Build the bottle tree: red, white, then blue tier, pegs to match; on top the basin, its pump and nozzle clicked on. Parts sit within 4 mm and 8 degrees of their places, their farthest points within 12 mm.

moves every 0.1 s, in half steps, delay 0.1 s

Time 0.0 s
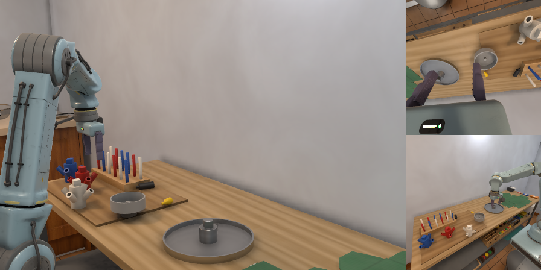C511 R417569550500600501440500580072e419501471

hold
R500496500
R500488500e500488500
R500476500e500474500
R500464500e500462500
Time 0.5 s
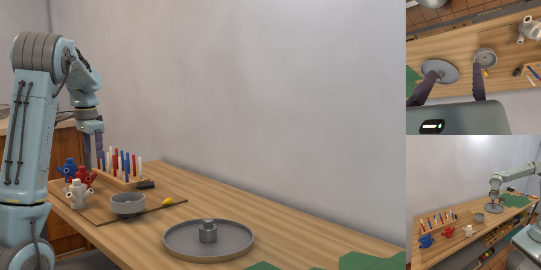C511 R417567550500600501440500580072e419500471

R500456500e500458500
R500446500e499456499
R500448500e499458499
R500460500e500460500
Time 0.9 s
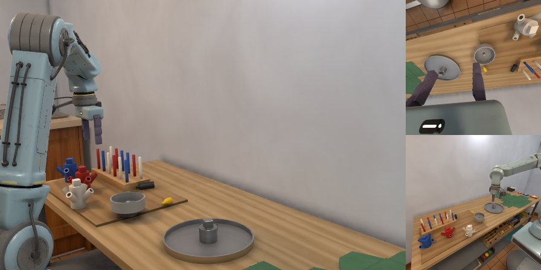C511 R417557550500600501440500580072e419491470

R500464500e500460500
R500460500e500460500
R500458500e500460500
R500460500e500460500
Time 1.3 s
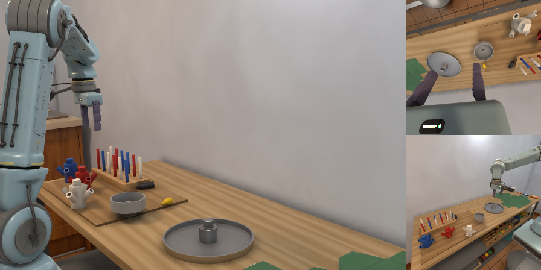C511 R417548550500600501440500580072e419482470

R500460500e500460500
R500462500e500460500
R500462500e500460500
R500462500e501460501
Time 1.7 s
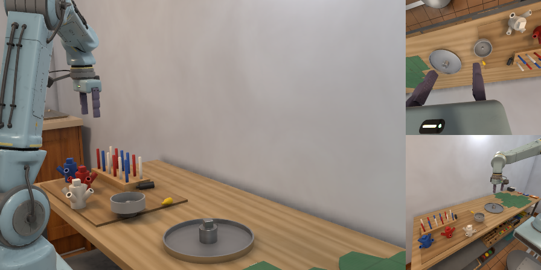C511 R417538550500600500440500580072e419471470

R500462500e501460501
R500460500e500460500
R500460500e500460500
R500466500e501460501
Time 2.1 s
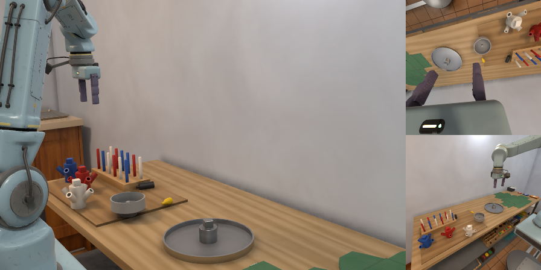C511 R417530550500600500440500580072e419464470

R500476500e503464503
R500490500e501480501
hold
hold
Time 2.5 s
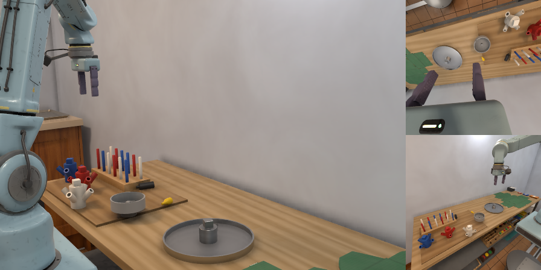C511 R417526550500600501440500580072e419457471

hold
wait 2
B500504500
B500512500
B500523500
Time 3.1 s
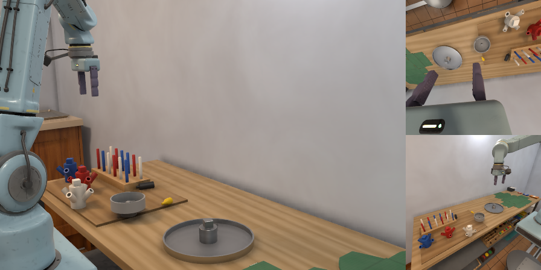C511 R417526551500600501440500580072e419457471

B500534500
B500544500
B500552501
B500556501
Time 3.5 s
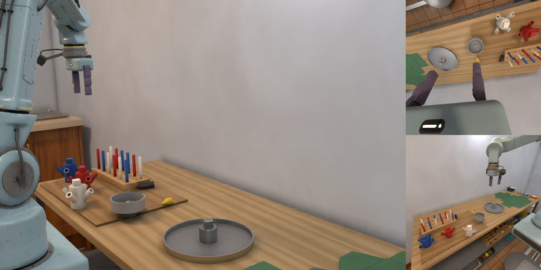C511 R408526562500600501440500580072e410457482

B500561500
B500562500
B500564500
B500561501
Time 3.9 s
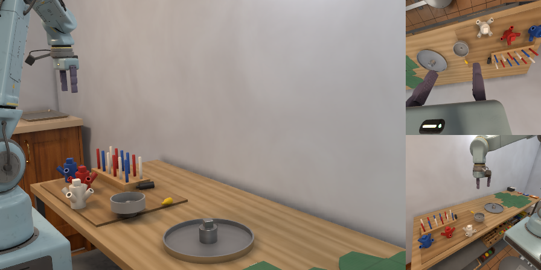C511 R392526583500600501440500580072e395457503

B500557501
B500551500
B500544500
B500535500
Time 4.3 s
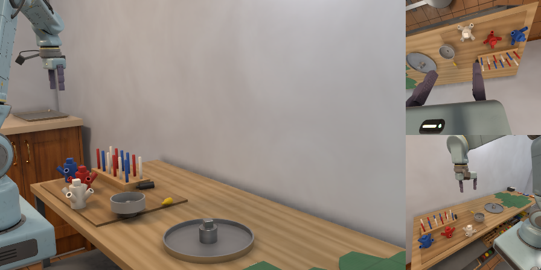C511 R376526604500600500440500580072e379457524

B500525500
B500514500
hold
hold
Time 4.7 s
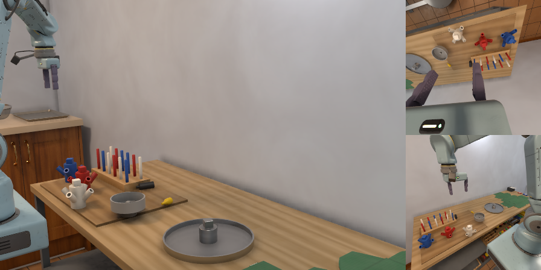C511 R369526613500600500440500580072e372457533

hold
hold
hold
hold
